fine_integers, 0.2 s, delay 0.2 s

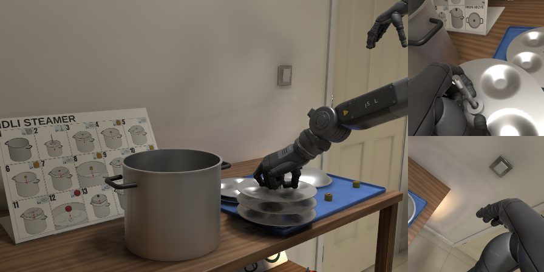R 434 41 460, 0 0 -100, 100 0 0, 96, tips 15 -12 123, 21 106 124, 4 106 125, -13 107 122, -28 104 102. L 397 616 90, 25 -24 -94, -71 -71 0, 17, tips 18 -25 106, 19 -68 108, 6 -45 62, -10 -43 56, -22 -42 51. Base. Camera -234 1372 403, 76 -63 -18, -64 -77 0
43449,4105,45966,22221,22192,-50,9600,1495,-1202,12307,2112,10564,12424,395,10633,12533,-1255,10668,12163,-2815,10436,10223,39663,61597,9008,27438,-11346,4929,1657,1822,-2483,10627,1873,-6797,10823,630,-4483,6244,-1000,-4303,5585,-2180,-4174,5075,0,0,0

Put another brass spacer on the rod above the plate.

43458,4106,45959,22226,22197,-55,9600,1492,-1200,12307,2112,10562,12425,393,10631,12533,-1256,10666,12164,-2816,10434,10224,38902,62381,10006,27437,-11344,4931,2029,1724,-2255,10629,1750,-7170,10723,630,-4247,7013,-995,-4171,6131,-2087,-3948,5597,-2,-11,-1
